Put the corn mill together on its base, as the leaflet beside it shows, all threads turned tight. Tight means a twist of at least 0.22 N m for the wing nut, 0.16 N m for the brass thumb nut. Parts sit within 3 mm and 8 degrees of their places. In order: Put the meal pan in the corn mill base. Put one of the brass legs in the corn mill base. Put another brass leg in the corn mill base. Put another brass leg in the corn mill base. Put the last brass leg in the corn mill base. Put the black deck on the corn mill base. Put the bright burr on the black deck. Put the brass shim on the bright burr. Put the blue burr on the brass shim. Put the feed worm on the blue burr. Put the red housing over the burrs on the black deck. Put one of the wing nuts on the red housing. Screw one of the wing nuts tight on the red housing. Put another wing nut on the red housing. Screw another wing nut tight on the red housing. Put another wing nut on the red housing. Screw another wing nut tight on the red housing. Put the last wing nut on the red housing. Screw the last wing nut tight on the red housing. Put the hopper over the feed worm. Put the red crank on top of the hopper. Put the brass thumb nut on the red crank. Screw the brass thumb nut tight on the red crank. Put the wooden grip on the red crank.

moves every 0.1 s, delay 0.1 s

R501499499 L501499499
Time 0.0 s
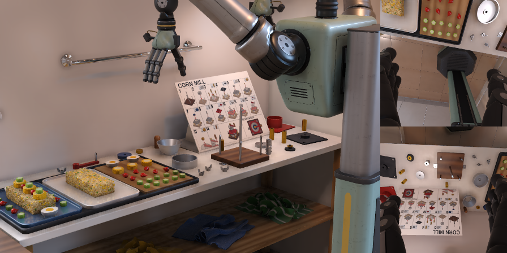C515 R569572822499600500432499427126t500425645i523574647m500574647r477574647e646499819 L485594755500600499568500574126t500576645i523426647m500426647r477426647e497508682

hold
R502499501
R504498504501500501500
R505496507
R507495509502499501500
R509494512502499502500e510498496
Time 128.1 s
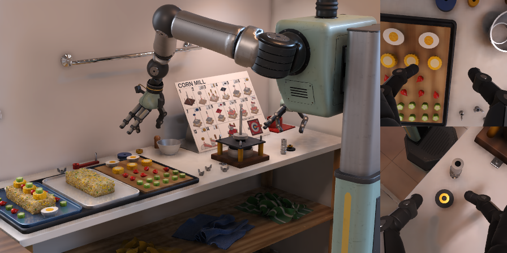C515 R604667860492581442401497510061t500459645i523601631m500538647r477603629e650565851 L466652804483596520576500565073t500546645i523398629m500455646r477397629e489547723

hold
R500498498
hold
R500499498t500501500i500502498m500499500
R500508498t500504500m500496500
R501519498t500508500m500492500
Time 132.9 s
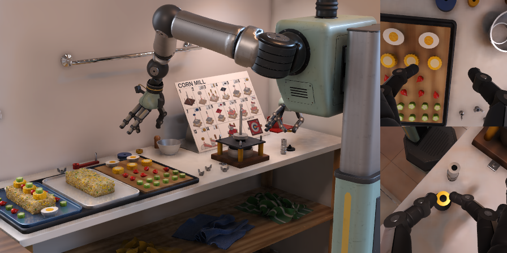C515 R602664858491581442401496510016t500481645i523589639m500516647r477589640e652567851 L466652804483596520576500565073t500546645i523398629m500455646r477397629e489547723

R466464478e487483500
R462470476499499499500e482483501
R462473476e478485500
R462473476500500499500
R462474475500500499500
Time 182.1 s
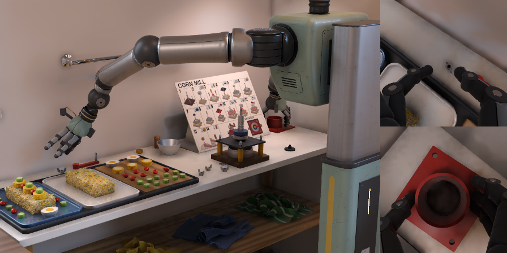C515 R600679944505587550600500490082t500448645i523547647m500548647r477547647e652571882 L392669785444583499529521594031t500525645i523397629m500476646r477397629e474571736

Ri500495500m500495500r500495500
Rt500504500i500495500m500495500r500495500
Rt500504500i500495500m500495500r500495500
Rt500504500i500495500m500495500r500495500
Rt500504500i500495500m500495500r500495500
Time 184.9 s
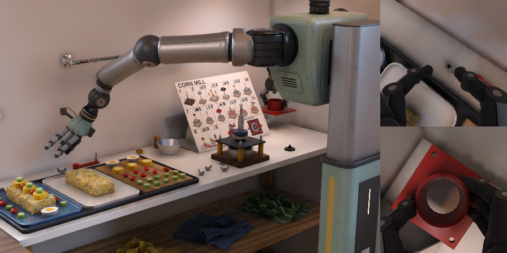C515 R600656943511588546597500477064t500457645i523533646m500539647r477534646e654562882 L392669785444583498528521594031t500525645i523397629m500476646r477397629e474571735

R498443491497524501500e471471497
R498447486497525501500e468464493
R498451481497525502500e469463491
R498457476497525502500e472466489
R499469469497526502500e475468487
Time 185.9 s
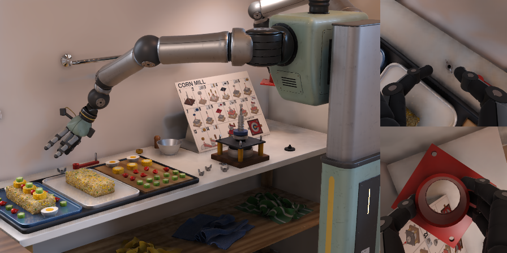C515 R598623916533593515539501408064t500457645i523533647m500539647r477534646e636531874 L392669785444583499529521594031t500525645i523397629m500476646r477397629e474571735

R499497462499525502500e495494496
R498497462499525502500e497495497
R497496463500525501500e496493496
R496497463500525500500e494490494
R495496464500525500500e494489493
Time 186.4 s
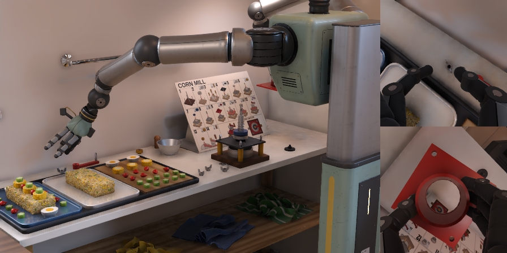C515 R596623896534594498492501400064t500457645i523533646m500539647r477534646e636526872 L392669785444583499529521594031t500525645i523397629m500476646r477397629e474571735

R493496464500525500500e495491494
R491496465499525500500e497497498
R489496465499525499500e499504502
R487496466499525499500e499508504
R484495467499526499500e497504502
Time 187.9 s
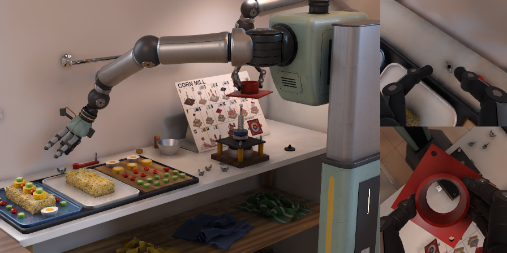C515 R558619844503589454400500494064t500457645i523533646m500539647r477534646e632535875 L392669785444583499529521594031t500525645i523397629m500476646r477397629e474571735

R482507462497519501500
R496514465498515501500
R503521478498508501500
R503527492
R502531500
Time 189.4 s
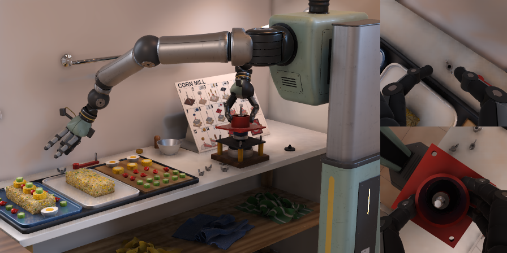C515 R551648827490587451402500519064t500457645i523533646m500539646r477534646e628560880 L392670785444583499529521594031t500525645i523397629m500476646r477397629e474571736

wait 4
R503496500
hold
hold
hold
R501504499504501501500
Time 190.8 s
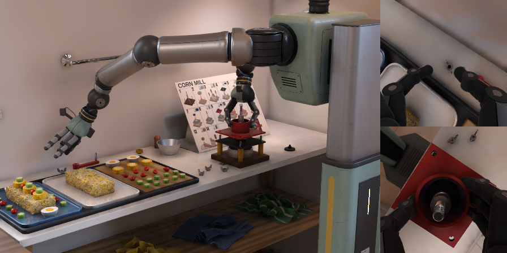C515 R551653827489590458402498521064t500457645i523533646m500539646r477534646e626561880 L392670785444583499529521594031t500525645i523397629m500476646r477397629e474571736

R501501500
R501501500
hold
R502498500
hold
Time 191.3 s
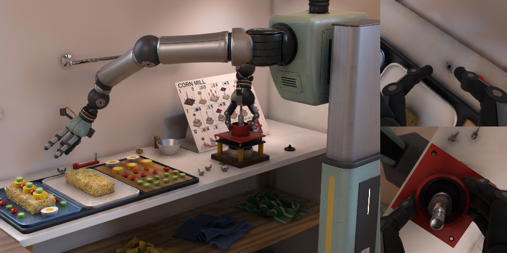C515 R551656827489590458402498521064t500457645i523533646m500539646r477534646e626563880 L392670785444583499529521594031t500525645i523397629m500476646r477397629e474571736

hold
R501502500
R501508500
R502508500
R502505500
R502502500501501501500
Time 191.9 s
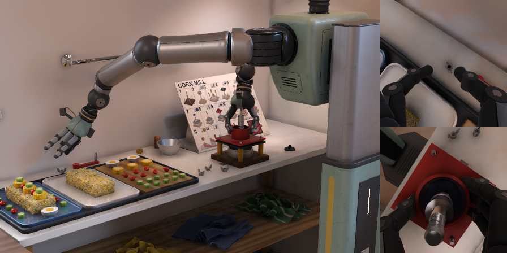C515 R551659827489590458402498521064t500457645i523533646m500539646r477534646e625565879 L392669785444583499529521594031t500525645i523397629m500476646r477397629e474571736

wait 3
R502500500
R502500501
hold
hold
R502500501
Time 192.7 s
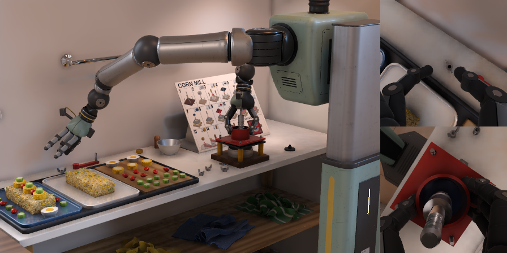C515 R551659827489590458402498522064t500458645i523533646m500539646r477534646e625565879 L392670785444583499529521594031t500525645i523397629m500476646r477397629e474571736

hold
R501497501500500501500
hold
hold
R501500500t500515499i500493499m500491499r500492499 L502512499500501500500
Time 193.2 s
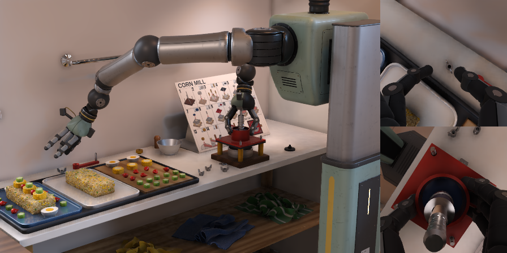C515 R551660828489590458402497521064t500457645i523532646m500539646r477534646e625565880 L392669785444583499529521594031t500525645i523397629m500476646r477397629e474571736

Rt500501500i500500501m500500501r500500501 L503525498t500496499i500502502m500506499r500502502
R502499501t500499500i500501500m500501500r500501500 L502529498500501500500t500499500i500500501m500501500r500501500
R502497502e499494500 L501527500t500497499m500504499
R504488505500498500500t500500499i500501500m500501500r500501500e501488500 L502521500500501501500t500500501m500499501r500499499
R507479511501495500500t500499500m500501500r500501500 L503514500
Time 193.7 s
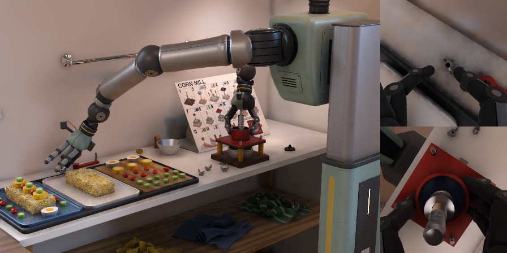C515 R551658829489590459402497520068t500455645i523536647m500541646r477535647e626563880 L392684785444583499530521593026t500523644i523398630m500480646r477398629e476581740

R514479525502489500500t500496500i500503499m500505500r500505500 L502506499i500499499
R520485538503483499500t500493500i500511499m500508500r500512500 L503504498
R521489544504478499500t500490500i500515500m500510500r500515500 Lt500503501
R521490544505474500500t500490500i500515500m500510500r500514500e495475495
R524492541505471500500t500493500m500506500e493474494 Lt500504501i500498498
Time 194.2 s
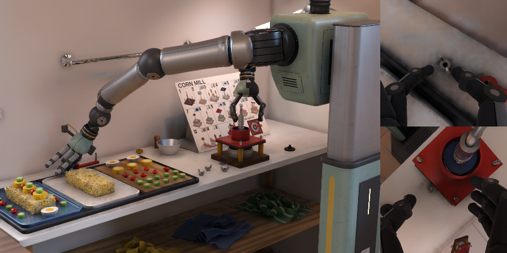C515 R560651846500593462400497491084t500448645i523547647m500550647r477548647e629554880 L392685785443582500530520593025t500521644i523399631m500478647r477397629e476582740

R528493538505470500500t500497500e495477494 Lt500505501
R533495536506468501500t500501500e501479495
R537497533506468502500t500501500e509486498 L502503498499500499500t500506502
R540498530505468503500e519493502
R542498527504469503500e524492502 Lt500506502
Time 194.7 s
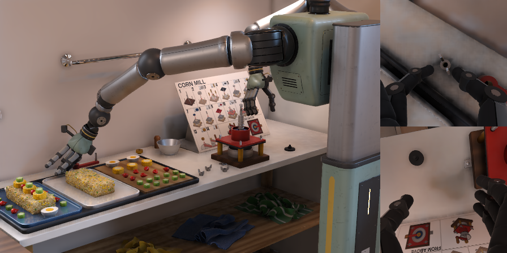C515 R578648867516596477422498437091t500445645i523554647m500554647r477554647e631542877 L392685785444583501530520593026t500522644i523399631m500478647r477397629e476582740

R543500524504471503500e527490501 Lt500507502
R543501522503473503500e534497502
R542501520502477503500e538505503 Lt500507502
R538501517502482502500e536505501
R530501513502488501500e526501499 Lt500507502
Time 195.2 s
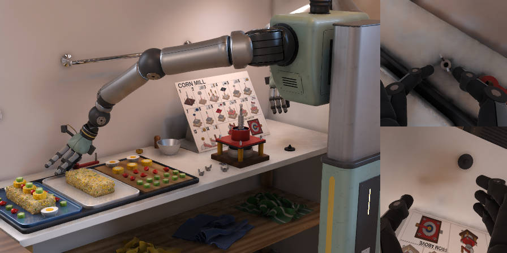C515 R601649880517598492462499408091t500445645i523554647m500554647r477554647e650540879 L392685785444583500530520593027t500522644i523399631m500478647r477397629e476582740

R521501508501493501500
R511500503500496500500 Lt500508503
hold
Lt500508502
hold
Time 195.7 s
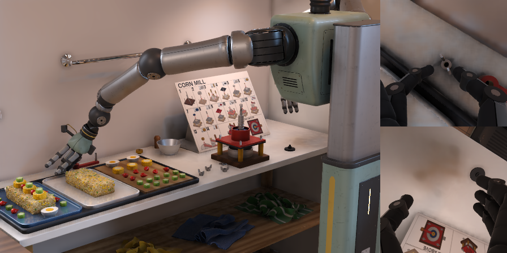C515 R609649883517598494472500404091t500445645i523554647m500554647r477554647e659541878 L392685785444583500530520593027t500523645i523399631m500478647r477397629e476582740

hold
hold
R499500500
Lt500509502
R499499499
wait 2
Lt500509502
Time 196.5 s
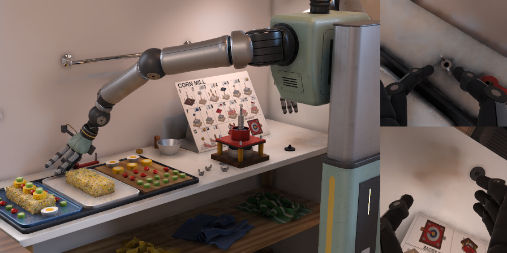C515 R608649883517598494471500404091t500445645i523554647m500554647r477554647e659541878 L392685785444583500530520593027t500523645i523399631m500478647r477397629e476582740

Lt500499501i500498498m500504500
L502503500499501500500t500496501m500505500
L502503499499502500500t500496500m500506500
Lt500496500i500498498m500506500
Lt500496500m500506500
Lm500506500
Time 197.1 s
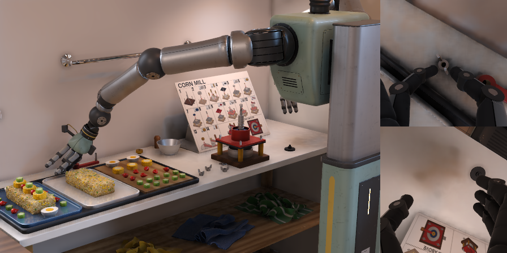C515 R608649884518598494471500404091t500445645i523554647m500554647r477554647e659541878 L392685786444583501532520593016t500518645i523400631m500485647r477397629e476582740

Lt500496501m500506500
L501501497t500496501m500506500
Lt500496501m500506500
Lt500495500m500505499
Lt500499500m500503499
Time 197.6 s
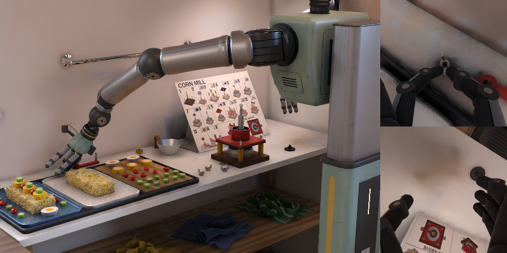C515 R608649884518598494471500404091t500445645i523554647m500554647r477554647e659541878 L392685785444583501532521593003t500513645i523400631m500493647r477397629e476582740

Lt500495498i500499499m500509496r500502502
Lt500494497i500501501m500511495r500506505
Lt500492496i500503502m500513494
Lt500492497i500504503m500513494r500506505
R497500500500492500500 L502492498t500491496i500504503m500514493r500506505
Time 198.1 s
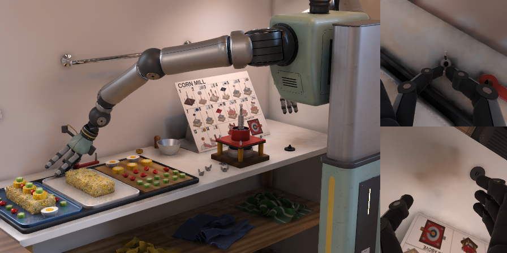C515 R608649884518598494471500404091t500445645i523554647m500554647r477554647e659541878 L392685785444583501532521593000t500511644i523403634m500494647r477402633e476582740

R491500501501476500500 L504477499i500507505m500515492r500507505
R488499501501465499500 L512466505500502499500t500490496m500516492r500506504
R489499500500463499500 L527466512501505498500t500494498i500507504m500511495r500505503
R491499501500463499500e487500501 L540473518501508498500i500507504m500510496r500506504
R492499501501463499500e491502501 L546481521500510498500t500493497i500507504m500512494r500507504
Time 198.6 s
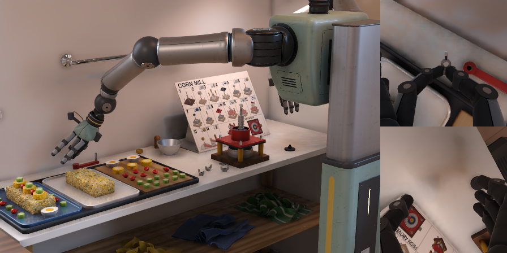C515 R603649884519598505523500403091t500445645i523554647m500554647r477554647e652539878 L400673789445584504537519591000t500511645i523412640m500494647r477411639e473571733

R493500501501462499500e491497499 L548485523501512497500t500491496i500507504m500514493
R493500501501462500500e496497499 L548488523501513497500t500490496i500506503m500516492
R493499501501462500500e504506502 L547489522501514497500t500489495m500517491r500503501
R493500501501463499500e505506502 L547489521501514497500t500493497i500503501m500512494r500503502
R494500501501462499500e511510503 L550490520502516497500t500494498i500503501m500510496r500504502
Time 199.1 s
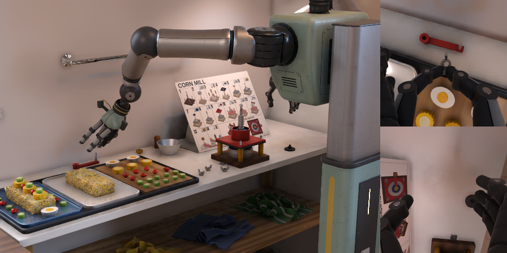C515 R598649886511597520586501449091t500445645i523554647m500554647r477554647e651540879 L429665803453586519561515578000t500511644i523420644m500495647r477419644e472562725

R493499501501463500500e516511503 L549491518502517496500t500495498i500501500m500509496
R494500501500463500500e518515503 L550491516502517496500t500494498m500511495r500501500
R493500502501462500500e519514502 L550492515502517497500t500495498m500509496
R492500502501462500500e520514501 L551493513502517497500
R492499502501462500500e520514500 L552494511502518497500i500499500
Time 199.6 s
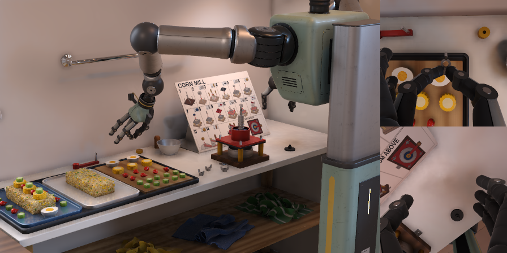C515 R594649887497597524599500511091t500445645i523554647m500554647r477554647e659545880 L454661812466588534581509557000t500511645i523422644m500494647r477421645e472560722

R491499502501463501500e519512499 L552495510502518498500t500494497m500510495
R489500503500464501500e516513499 L552495508502517498500t500495498m500509496
R491500503500473500500e510512500 L552496507502516497500
R496500501500487500500 L551497505502516498500i500499500
L553498504502516498500
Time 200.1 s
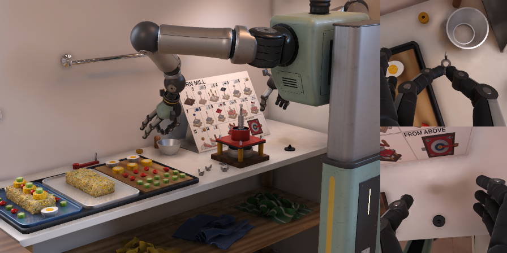C515 R588649889484597519576500565091t500445645i523554647m500554647r477554647e668552879 L483659818483587546596504529000t500511645i523421644m500494647r477421644e472559721

L552498504502515498500
L554498504502514498500
R501499499 L554497504502513499500r500499499e502499521
L550498504502511499500
L546498504502509499500
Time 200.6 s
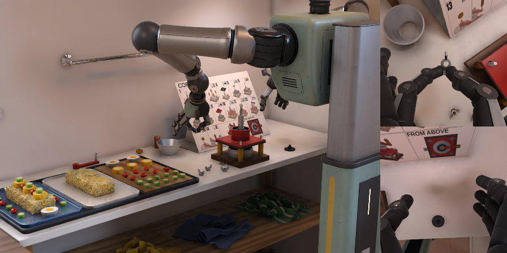C515 R588649889483597519576500565091t500445645i523554647m500554647r477554647e669552879 L515658821499586552600501500000t500511645i523419644m500494647r477420644e473560731

L537498502501507499500
L525498501501505500500
L515499500
L507499499500501499500
L503499499
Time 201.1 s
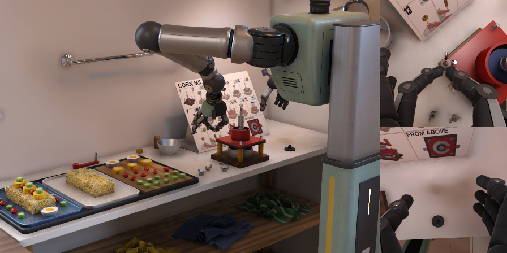C515 R588649889483597519576500565091t500445645i523554647m500554647r477554647e669552879 L527657822503585553600500493000t500511645i523419644m500494647r477420644e474561738

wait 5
L499500499
hold
hold
hold
L507501500500500506500
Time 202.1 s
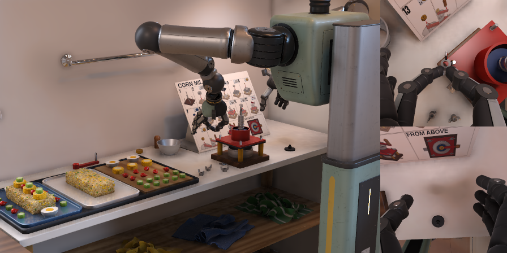C515 R588649889483597519576500565091t500445645i523554647m500554647r477554647e669552879 L527658822504585553600500492000t500511645i523419644m500494647r477420644e474561738

L513503501500500512500
L513506502500500511500
L510507501500500508500
L505508499500499505500
L501507498
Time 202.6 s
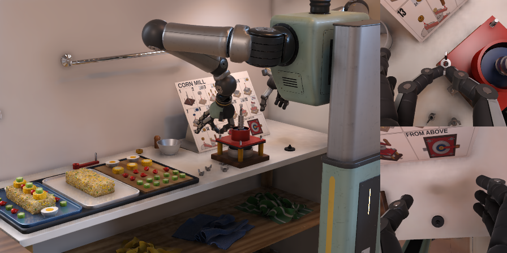C515 R588650889483597519576500565091t500445645i523554647m500554647r477554647e669552879 L532660823492585553599514492000t500511645i523419644m500494647r477420644e479561752

L499507498
L500507499
L500504499
L501501499
Lt500493497m500511495r500501501
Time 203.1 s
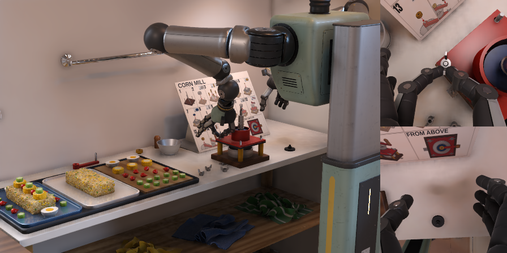C515 R588649889483597519576500565091t500445645i523554647m500554647r477554647e669552879 L532664823490584553598516493000t500511645i523419644m500494647r477420644e480563755

Lt500492497i500501500m500513494
L500498498t500490496m500516492r500502501
L500488498t500489495i500501500m500518491
L498479498t500488495i500502500m500519490e500482497
L493481497
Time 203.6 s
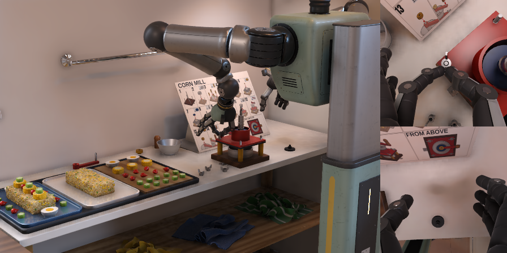C515 R588650889483597519576500565091t500445645i523554647m500554647r477554647e669552879 L532661823490585552598516493000t500510644i523421645m500496646r477422645e480562754

L488492495
L489498496t500489495m500516491
Lm500516491
L499500500
Lr500501500
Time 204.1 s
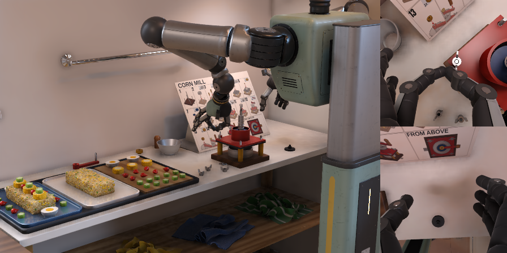C515 R588649889483597519576500565091t500445645i523554647m500554647r477554647e669552879 L527657822490584553598516493000t500509644i523423645m500497646r477422645e478558749

L501499499
Lt500492496i500503502m500513493r500503502
L500498498t500499499i500504502m500503499r500505502
L500493498t500500499i500497499m500502499r500497499
L500489499i500491496m500502499r500491496
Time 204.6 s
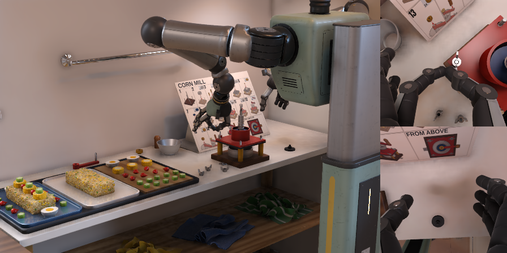C515 R588649889483597519576500565091t500445645i523554647m500554647r477554647e669552879 L527657822490585553598516493000t500511644i523425646m500497646r477426646e478558749

L500495499i500489495r500488494
L500503499i500491495r500490495
L500507499i500493496r500493496
L500507499
L500505499
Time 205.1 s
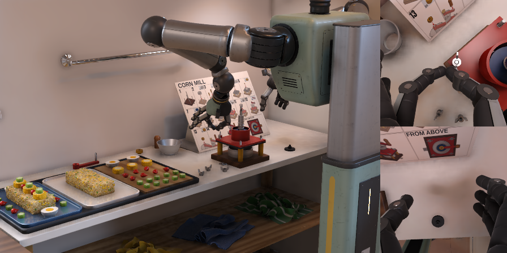C515 R588649889483597519576500565091t500445645i523554647m500554647r477554647e669552879 L527657822490585553598516493000t500511644i523412640m500497646r477412640e478558749

Li500498499r500498499
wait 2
Lt500500499i500499499m500500499r500499499
Lt500508501i500495496m500490501r500495496
Lt500516501i500490492m500479501r500490492
Lt500517501i500490493m500477501r500489492
